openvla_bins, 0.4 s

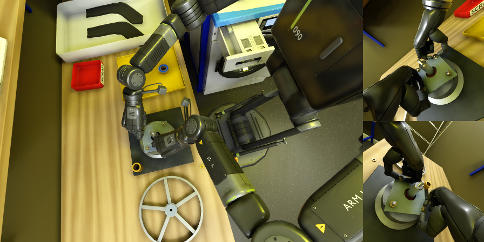R -152 32 672, 5 38 92, -15 92 -37, 8, tips 17 31 107, 18 63 108, 6 43 74, -10 41 66, -21 39 59. L -56 92 650, -2 33 94, 97 -20 9, 8, tips 18 -31 106, 18 -63 108, 7 -43 75, -10 -40 67, -21 -39 60. Base. Camera 710, -6 -31 -95

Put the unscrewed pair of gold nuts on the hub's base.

128 129 128 125 117 98 20 128 128 128 128 128 128 128 128 128 128 128 128 128 128 128 128 128 128 128 128 128 19 128 128 128 128 128 128 128 128 128 128 128 128 128 128 128 128 128 128
